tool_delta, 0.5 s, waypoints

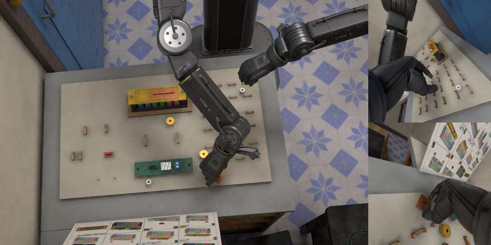R 20 1345 289, 0 100 1, -63 1 -77, 6, tips 15 26 91, 15 53 91, 5 36 62, -8 34 55, -18 33 50. L 120 1223 548, -12 98 -14, 96 15 23, 11, tips 12 -23 105, 13 -56 106, 5 -37 62, -8 -34 55, -18 -33 50. Base. Camera 1364, -5 95 32, 100 6 0

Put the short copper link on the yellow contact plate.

R500500509500500500499t500503500i500498501m500500501r500500500l500500500 L500500500500500500501t500500500i500500500m500500500r500500500l500500500 B500500500
